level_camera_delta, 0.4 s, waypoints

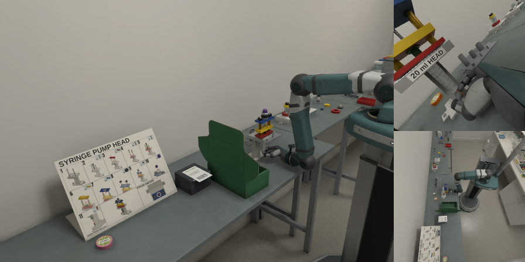R 298 718 1370, -97 15 20, 21 4 98, 0, tips 17 35 105, 19 53 109, 7 45 63. Base. Camera 763, -2 39 92, 100 4 0

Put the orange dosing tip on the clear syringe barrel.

R499497501500500500500t501506497i501494496m500500500 B500500500
